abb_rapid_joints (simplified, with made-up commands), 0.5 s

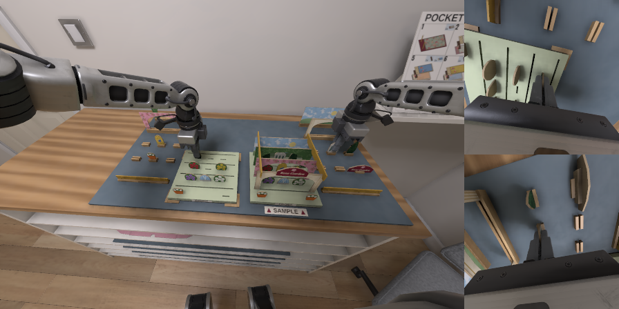R joints 102 56 -122 71 -76 71 -70, 501 -429 908, 1 0 -100, -99 16 -1, 2. L joints 101 15 -120 75 -71 67 -46, 514 78 911, 0 0 -100, 99 -17 1, 2. Torso joints 425. Base. Head -6 46. Camera 120 -8 1300, 69 -7 -72, -10 -100 0
T_ROB_R: MoveAbsJ [101.6,56.4,-122.1,71.2,-76.1,70.9,-69.9], v10, fine, tool0;
T_ROB_R: g_MoveTo 2.1;
T_ROB_L: MoveAbsJ [101.1,15.0,-120.2,75.0,-71.4,66.9,-46.1], v10, fine, tool0;
T_ROB_L: g_MoveTo 2.1;
Set_torso [425.4];
Set_base [0.0,0.0,0.0];
Set_head [-5.6,45.9];

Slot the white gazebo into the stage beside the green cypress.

T_ROB_R: MoveAbsJ [102.4,56.6,-122.0,71.4,-76.0,71.8,-69.8], v10, fine, tool0;
T_ROB_R: g_MoveTo 0.0;
T_ROB_L: MoveAbsJ [101.5,15.3,-120.0,75.6,-71.3,67.1,-45.9], v10, fine, tool0;
T_ROB_L: g_MoveTo 18.1;
